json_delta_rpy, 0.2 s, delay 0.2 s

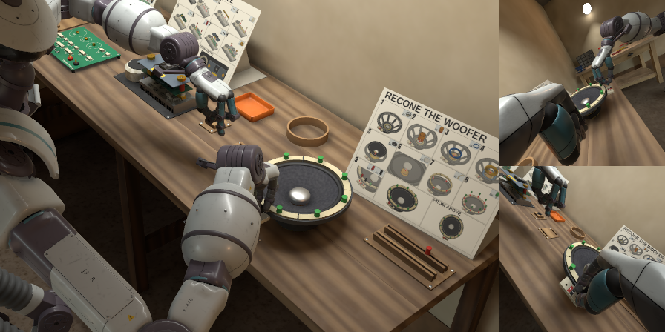R 636 -148 134, 5 2 -100, 75 66 5, 2, tips 21 48 153, 33 68 154, 9 71 155. L 625 150 167, 11 -33 -94, -57 75 -33, 0, tips 29 -54 100, 26 -59 153, 8 -55 93. Base. Camera 215 -1285 1172, 26 75 -60, 95 -30 3

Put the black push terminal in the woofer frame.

{"right": {"position": {"x": -0.1, "y": 0.1, "z": -4.2}, "grip": 0.00}}
